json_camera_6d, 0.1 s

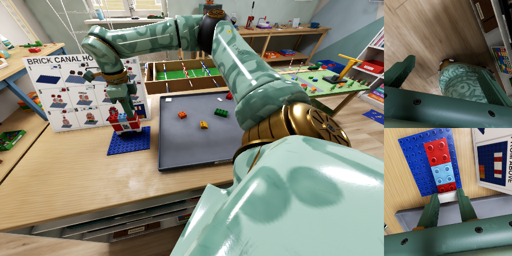R -230 -63 483, 0 70 72, -19 -70 68, 31. L -351 494 306, 0 70 72, 53 -61 59, 110. Base. Head -58 46. Camera 1229, 0 -69 -72
{"right": {"position": [-0.230, -0.063, 0.483], "rotation": [-0.981, 0.136, -0.137, -0.193, -0.704, 0.684], "gripper": 0.031}, "left": {"position": [-0.351, 0.494, 0.306], "rotation": [-0.848, -0.380, 0.369, 0.530, -0.610, 0.589], "gripper": 0.110}, "base": [0.000, 0.000, 0.000], "head": [-1.012, 0.803]}

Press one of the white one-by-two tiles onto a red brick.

{"right": {"position": [-0.228, -0.064, 0.485], "rotation": [-0.982, 0.135, -0.136, -0.191, -0.704, 0.684], "gripper": 0.019}, "left": {"position": [-0.351, 0.494, 0.306], "rotation": [-0.848, -0.381, 0.369, 0.530, -0.610, 0.589], "gripper": 0.110}, "base": [0.000, 0.000, 0.000], "head": [-1.011, 0.803]}
